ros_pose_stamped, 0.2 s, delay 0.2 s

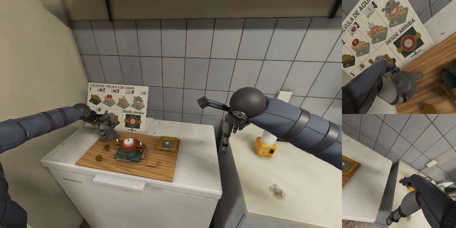R 561 5 222, 0 0 -100, 100 0 0, 96, tips 15 -12 123, 21 106 124, 4 106 125, -13 107 122, -28 104 102. L 548 614 64, 0 0 -100, -97 -24 0, 55, tips 15 -9 124, 24 -79 125, 7 -80 125, -10 -43 56, -22 -42 51. Base. Camera 133 37 555, 78 34 -52, 40 -92 0
right_pose: {position: {x: 0.5608, y: 0.0053, z: 0.2216}, orientation: {x: 0.707, y: 0.707, z: 0.000, w: 0.000}}
right_gripper: {position: 0.0960}
right_thumb: {thumb_x: 0.0149, thumb_y: -0.0120, thumb_z: 0.1231}
right_index: {index_x: 0.0211, index_y: 0.1056, index_z: 0.1242}
right_middle: {middle_x: 0.0039, middle_y: 0.1063, middle_z: 0.1253}
right_ring: {ring_x: -0.0126, ring_y: 0.1067, ring_z: 0.1216}
right_little: {little_x: -0.0282, little_y: 0.1044, little_z: 0.1022}
left_pose: {position: {x: 0.5482, y: 0.6140, z: 0.0636}, orientation: {x: -0.788, y: 0.616, z: 0.001, w: 0.000}}
left_gripper: {position: 0.0553}
left_thumb: {thumb_x: 0.0148, thumb_y: -0.0090, thumb_z: 0.1244}
left_index: {index_x: 0.0238, index_y: -0.0790, index_z: 0.1254}
left_middle: {middle_x: 0.0066, middle_y: -0.0795, middle_z: 0.1252}
left_ring: {ring_x: -0.0101, ring_y: -0.0427, ring_z: 0.0558}
left_little: {little_x: -0.0219, little_y: -0.0416, little_z: 0.0508}
base: {forward: 0.0000, left: 0.0000, turn_left: 0.000}

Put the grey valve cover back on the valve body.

right_pose: {position: {x: 0.5605, y: 0.0050, z: 0.2220}, orientation: {x: 0.707, y: 0.707, z: 0.000, w: 0.000}}
left_pose: {position: {x: 0.5393, y: 0.5691, z: 0.1214}, orientation: {x: -0.788, y: 0.616, z: -0.001, w: 0.000}}
left_gripper: {position: 0.0403}
left_thumb: {thumb_x: 0.0163, thumb_y: -0.0264, thumb_z: 0.1225}
left_index: {index_x: 0.0227, index_y: -0.0703, index_z: 0.1245}
left_middle: {middle_x: 0.0065, middle_y: -0.0716, middle_z: 0.1235}
left_ring: {ring_x: -0.0102, ring_y: -0.0428, ring_z: 0.0558}
left_little: {little_x: -0.0213, little_y: -0.0411, little_z: 0.0512}
base: {forward: -0.0001, left: 0.0000, turn_left: 0.000}
